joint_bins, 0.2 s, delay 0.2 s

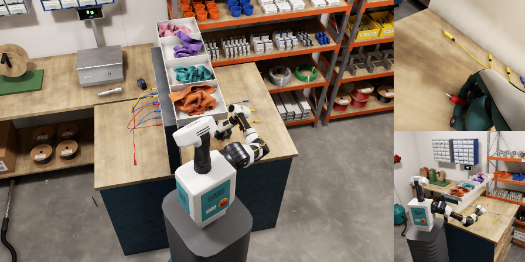R joints 19 44 71 81 -86 -74, 431 -438 -4, -2 7 -100, 47 88 5, 2, tips 18 34 106, 19 60 108, 7 43 74, -10 40 66, -21 39 59. Torso joints 408. Base. Camera -753 479 1691, 58 -36 -73, -56 -83 -3

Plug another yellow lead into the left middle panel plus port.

128 128 128 128 128 128 0 129 137 124 129 120 123 128 128 126 128 128 126 128 128 126 128 128 128 128
